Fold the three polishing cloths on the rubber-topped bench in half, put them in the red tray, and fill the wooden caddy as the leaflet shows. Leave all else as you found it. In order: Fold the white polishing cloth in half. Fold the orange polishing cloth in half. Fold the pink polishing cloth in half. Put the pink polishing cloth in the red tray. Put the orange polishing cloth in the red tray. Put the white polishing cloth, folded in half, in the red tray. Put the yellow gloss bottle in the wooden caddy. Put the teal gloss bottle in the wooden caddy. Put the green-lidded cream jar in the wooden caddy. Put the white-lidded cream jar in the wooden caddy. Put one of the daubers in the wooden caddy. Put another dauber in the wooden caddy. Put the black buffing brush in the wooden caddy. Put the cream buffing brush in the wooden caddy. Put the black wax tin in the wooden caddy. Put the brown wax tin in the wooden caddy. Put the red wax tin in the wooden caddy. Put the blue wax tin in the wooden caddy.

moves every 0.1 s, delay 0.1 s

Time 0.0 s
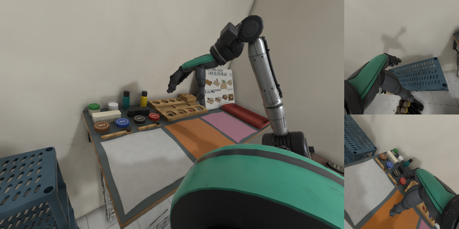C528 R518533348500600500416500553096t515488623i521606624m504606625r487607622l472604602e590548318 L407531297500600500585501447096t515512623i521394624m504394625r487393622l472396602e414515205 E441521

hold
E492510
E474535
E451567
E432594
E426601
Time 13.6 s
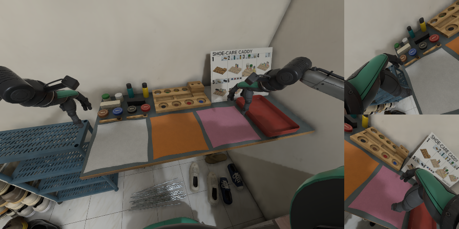C544 R570587355495600499480500598077t515501625i524593626m507593625r490540566l479539560e623545260 L418585336508600502520500402077t515499625i524408625m506407625r490459566l479461560e376553238 E488542

hold
Re499507500
Re498513500
Re497519500
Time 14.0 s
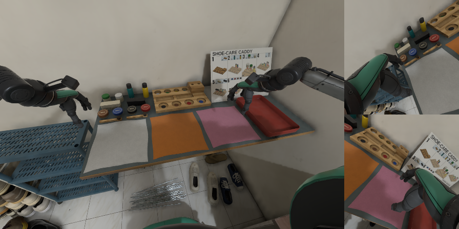C544 R570587355495600499480500598077t515501625i524593626m507593625r490540566l479539560e623548260 L418585336508600502520500402077t515499625i524408625m506407625r490459566l479461560e376553238 E488542

Re495522501
Rm500499500e494525501 Li500501500m500501500
R494500499t500506500i500495500m500493500 L500501499t500495500i500507500m500507500
R485502498t500511500i500489500m500488500e497504506 L499503499t500490500i500512500m500512500
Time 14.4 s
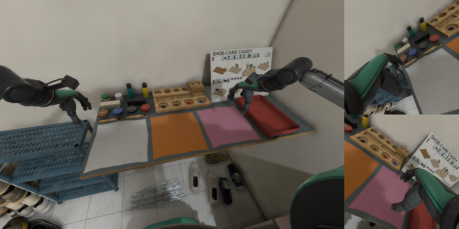C544 R570587355495600499480500598076t515501625i524593626m507592625r490540566l479539560e621555260 L418584336508600502520500402076t515499625i524408625m506408625r490459566l479461560e376553238 E488542

R472503497t500511500i500489500m500489500e497496512 L498505499t500490500i500511500m500512500
R462505496t500508500i500496500m500495500 L498508499t499491500i500505500m500505500
R457508495t500503500i500496500m500497500 L498511499t499498500i500503500m500503500
R455508495t500498500i500499500m500499500 L498510499t500498500i500501500
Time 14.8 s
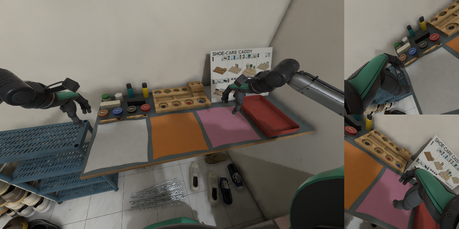C544 R559589354496600499480500598054t515513625i524582626m506581625r490540566l479539560e618558267 L418587336508600502520500402053t515488625i524419625m506419625r490459566l479461560e376553237 E488542

R454509495500500501500t500506499i500495499m500495499r500500499l500500499 L497510498i500502500m500502500
R455509495t500502500i500499500m500499500r499500500l500500501 L497511498t500501500i500501500m501500500
R455509495t500509499i500496499m500496499r500500499l500500499 L498512498t500499500i500501500m500501500
R455510495t500498500i500501500m500502500r500500501l500500501 L498512499i500499500m500499500
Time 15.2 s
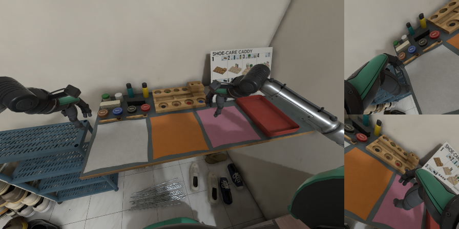C544 R540593352495600499481500598048t515516624i524579625m506578625r490540566l479539560e608570275 L417592335508600502520500402052t515487625i524421625m506421625r490459566l479461560e375554236 E488542

R456510495 L498512498
R457511495 L497513498
R457511494 L497513498
R456512494 L498513499
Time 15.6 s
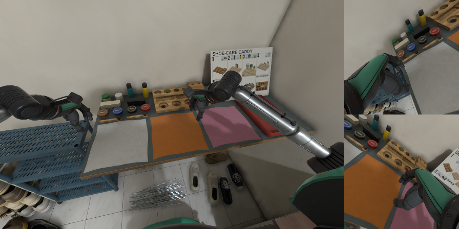C544 R523597350495600498481501598050t515514624i524579625m506579625r490540567l479539560e596578283 L416597334508600502520500402051t515486625i524420625m506420625r490459566l479461560e375554234 E488542

R456513494 L498513498
R457513494 L498513498
R458513494 L497514498
R458513494501500500500 L498515498
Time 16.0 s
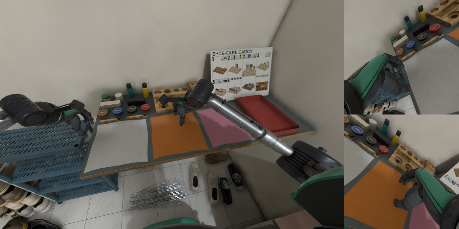C544 R505602348495600498481501598051t515514624i524579625m506579625r490540567l479539560e582584288 L415602334508600502520500402051t515486625i524420625m506420625r490459566l479461560e375556233 E488542

R458514494e468508509 L498515499500500501500
R458515494e469506507 L498516498
R458517494 L498517498500500501500
R458517494 L498517498500500501500
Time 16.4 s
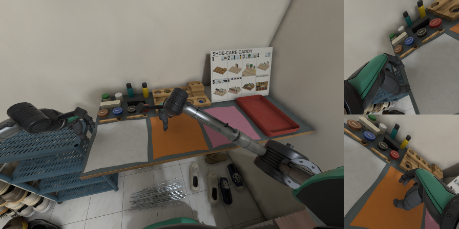C544 R488608346495600499481500598051t515514624i524579625m506579625r490540567l479539560e569587291 L414609333507600501520500402051t515486625i524420625m506420625r490459566l479461560e376557232 E488542

R459518493 L498518498
R459518493 L498517498500500501500
R465516494 L498515499
R473512496 L499512499500500501500
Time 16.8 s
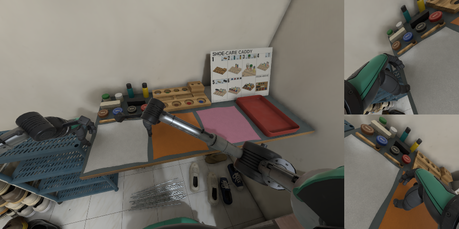C544 R472616344495600499481501598051t515514624i524579625m506579625r490540567l479539560e556589291 L413616333506600501520500402051t515486625i524420625m506420625r490459566l479461560e376559232 E488542

R484507498 L500507499
hold
L500500500
hold
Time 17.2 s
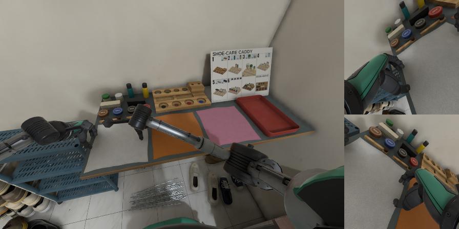C544 R466618343495600499481500598051t515514624i524579625m506579625r490540567l479539560e552590291 L413618332505600501520500402051t515486625i524420625m506420625r490459566l479461560e376560232 E488542

hold
R501502500 L501502500
R501505500 L502504501
R502508500 L503508501
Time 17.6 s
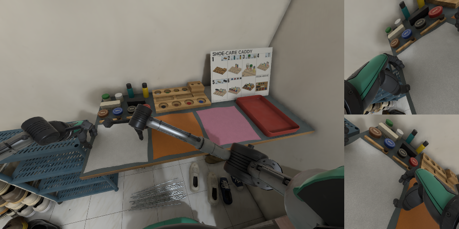C544 R466619343495600499481500598051t515514624i524579625m506579625r490540567l479539560e553590291 L413619333505600501520500402051t515486625i524420625m506420625r490459566l479461560e377560232 E488542

R503510500 L503509502
R504511500 L503511501
R504510500 L504510502
R503509500e505500500 L503509501m500501500
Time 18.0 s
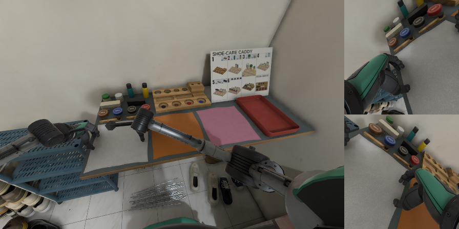C544 R467623343495600499481500598051t515514624i524579625m506579625r490540567l479539560e554591289 L414623333505600501520500402051t515486625i524420625m506420625r490459566l479461560e378562233 E488542

R502507500 L502506501
hold
L501501500
hold
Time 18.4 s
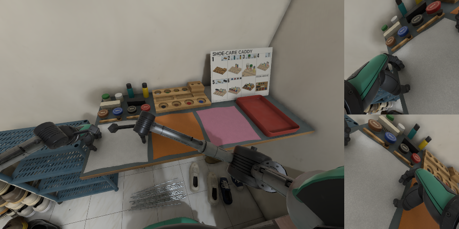C544 R468625343495600499481500598051t515514624i524579625m506579625r490540567l479539560e555591290 L415625334505600501520500402051t515486625i524420625m506421625r490459566l479461560e378563233 E488542

hold
R500501500 L500501500
R500503500 L500503500
R500504500 L500504500
R500503500 L500503500
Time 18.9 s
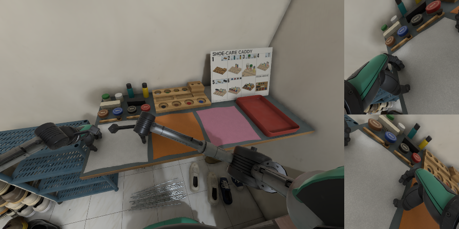C544 R468626343495600499481500598051t515514624i524579625m506579625r490540567l479539560e555591290 L415626334505600502520501402051t515486625i524420625m506421625r490459566l479461560e378564234 E488542

Rm500500501 Lm500499500
Rt500501500 L500503500
hold
Lt500499499m501499501
hold
Rt500505500i500495500m500495500 Lt500495500i500505500m500504501
Lt500495500
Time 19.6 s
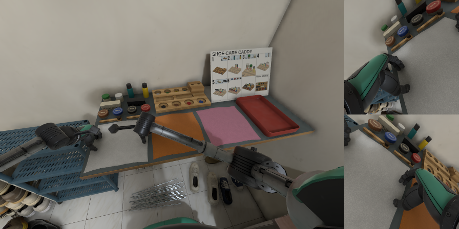C544 R468626344495600500481499598050t515514624i524579625m506579625r490540567l479539560e555591290 L415626334505600502520501402049t515485624i524421625m506422625r490459566l479461560e378564234 E488542

Rt500505500i500495500 Lt500495500i500505500m500505500
Rt500504500i500495500m500501500 Lt500496500i500505500m500505500
Rt500504500i500495500m500501500 Lt500496500i500505500m500505500
Rt500505500i500496500 Li500505500m500501500
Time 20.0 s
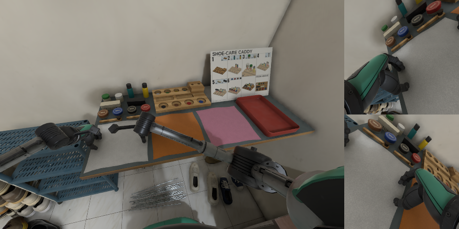C544 R468626344495600499481500598043t515517624i524572625m506579625r490540567l479539560e555591290 L415626334505600502520501402039t515480624i524428626m506423625r490459566l479461560e378564234 E488542

Ri500496500 Lt500496500i500506500
Rt500505500i500496500 Lt500496500i500506500
Rt500505500i500496500 Lt500496500i500506500m500501500
Rt500506500i500495500 Lt500496500i500506500m501500500
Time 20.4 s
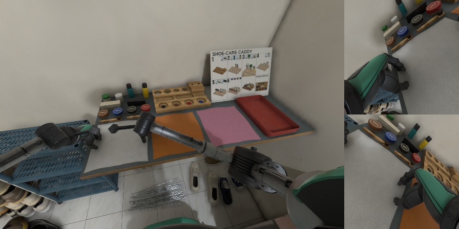C544 R468626344495600499481500598040t515518625i524567625m506580625r490540567l479539560e555591290 L415626334505600502520501402033t515476624i524435626m506422625r490459566l479461560e378564234 E488542

Ri500496500 Lt500496500i500506500
Rt500502499i500495500 Lt500495500i500506500
Ri500495500 Li500506500
Ri500495500m500500501 Lt500494500i500506500
